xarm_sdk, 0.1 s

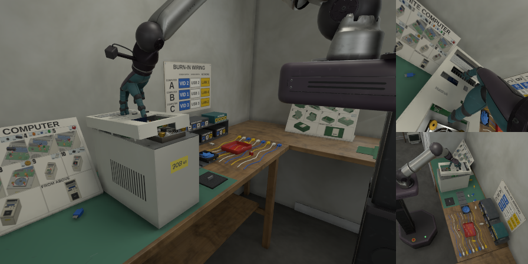R 572 229 302, -6 -2 -100, 100 -6 -6, 96, tips 15 -12 123, 24 105 124, 7 106 125, -10 40 66, -21 39 60. Base. Camera -26 614 422, 63 -73 -26, -76 -65 0
arm.set_servo_cartesian([572.3, 229.3, 301.8, -176.5, 1.1, 86.7])
arm.set_gripper_position(850)
arm.move_thumb(15.3, -12.4, 122.9)
arm.move_index(23.9, 105.5, 124.4)
arm.move_middle(6.6, 106.2, 125.3)
arm.move_ring(-9.9, 40.1, 66.0)
arm.move_little(-21.1, 39.1, 59.7)
base.move(0.0, 0.0, 0.0)

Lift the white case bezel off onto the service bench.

arm.set_servo_cartesian([572.2, 228.7, 290.9, -176.8, 1.5, 86.7])
arm.move_thumb(15.3, -12.5, 123.4)
arm.move_index(23.9, 105.7, 124.4)
arm.move_middle(6.5, 106.4, 125.2)
arm.move_ring(-9.9, 40.0, 66.1)
arm.move_little(-20.9, 39.2, 59.8)
base.move(-0.1, -0.1, 0.0)
